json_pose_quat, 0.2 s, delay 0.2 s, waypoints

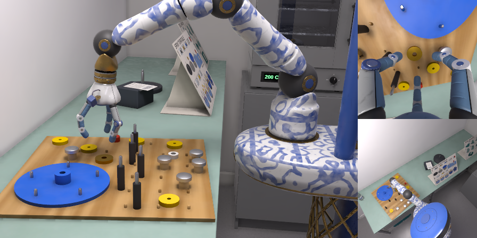R 604 165 97, 8 3 -100, 83 -56 5, 71, tips 0 -44 147, 38 22 147, -38 21 147. Base. Camera 249 1289 530, 12 -94 -32, -99 -13 2
{"arm": {"position": [0.604, 0.165, 0.097], "rotation": [0.006, 0.881, 0.472, 0.045], "gripper": 0.071, "thumb": [0.000, -0.044, 0.147], "index": [0.038, 0.022, 0.147], "middle": [-0.038, 0.021, 0.147]}, "base": [0.000, 0.000, 0.000]}

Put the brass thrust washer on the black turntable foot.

{"arm": {"position": [0.604, 0.165, 0.062], "rotation": [0.000, 0.867, 0.498, 0.003], "gripper": 0.072, "index": [0.038, 0.022, 0.146], "middle": [-0.038, 0.022, 0.147]}}
